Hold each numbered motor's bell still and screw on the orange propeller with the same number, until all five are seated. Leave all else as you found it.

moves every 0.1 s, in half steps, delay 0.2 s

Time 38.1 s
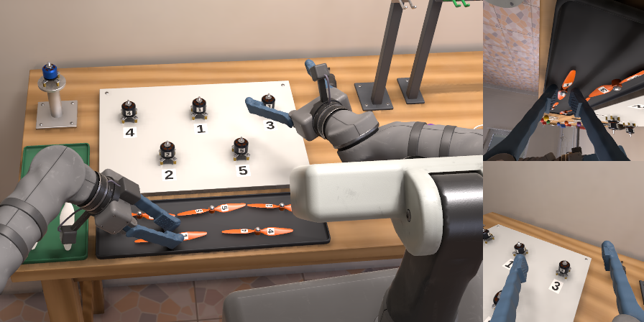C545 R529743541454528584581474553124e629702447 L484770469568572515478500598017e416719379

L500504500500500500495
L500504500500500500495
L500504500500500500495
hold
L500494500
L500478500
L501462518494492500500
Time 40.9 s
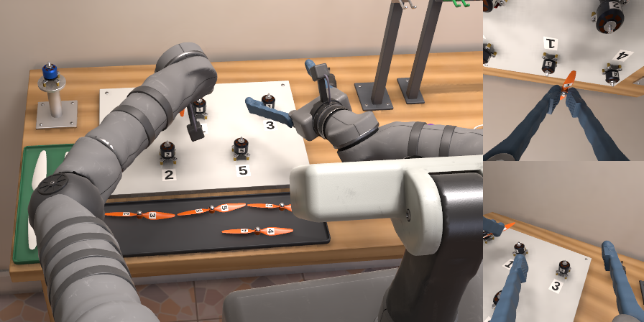C545 R529743541454528584581474553124e629702447 L483748541492572569401500489010e452700421

L549532553
L542534546501498501500
R500500500 L526528530
L515520516
hold
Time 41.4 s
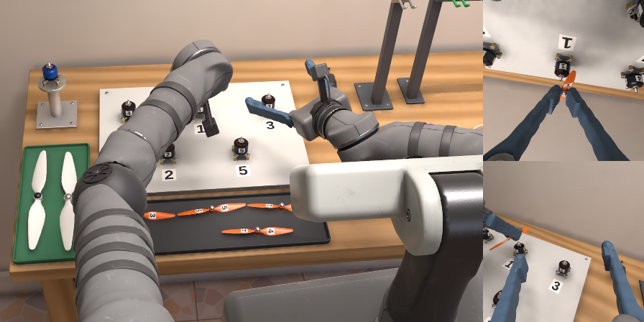C545 R529743541454529584581474553124e629702447 L490754550492572569401500489010e469699426

L501504501
R500500500
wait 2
L500502500
L500504500
L500508500
L500510500
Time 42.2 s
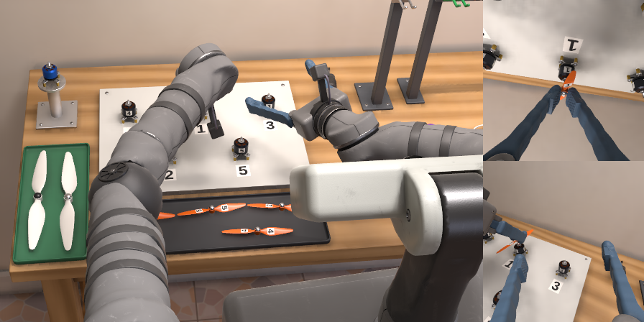C545 R529743541454528584581474553124e629702447 L491755550492572569401500488010e471699426

L499510499
L499508499
L500508497
L501506499499502499500
L501504499499516499500
